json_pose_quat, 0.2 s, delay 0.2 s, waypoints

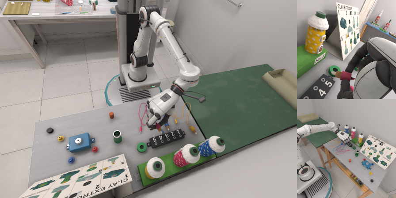R 655 -105 92, 29 -21 -93, 18 -95 26, 7, tips 24 46 154, 25 85 156, 9 64 89, -14 60 80, -31 60 72. Base. Camera 860 -307 698, -50 30 -81, 34 93 13
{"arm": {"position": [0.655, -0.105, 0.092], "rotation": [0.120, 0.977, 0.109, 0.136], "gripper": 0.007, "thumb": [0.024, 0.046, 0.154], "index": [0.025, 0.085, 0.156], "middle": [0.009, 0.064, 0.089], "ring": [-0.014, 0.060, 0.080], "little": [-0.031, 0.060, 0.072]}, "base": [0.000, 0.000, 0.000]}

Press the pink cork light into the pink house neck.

{"arm": {"position": [0.673, -0.101, 0.133], "rotation": [0.194, 0.951, 0.226, 0.086], "gripper": 0.000, "thumb": [0.025, 0.056, 0.151], "index": [0.026, 0.077, 0.152], "middle": [0.009, 0.063, 0.090], "little": [-0.030, 0.059, 0.073]}}
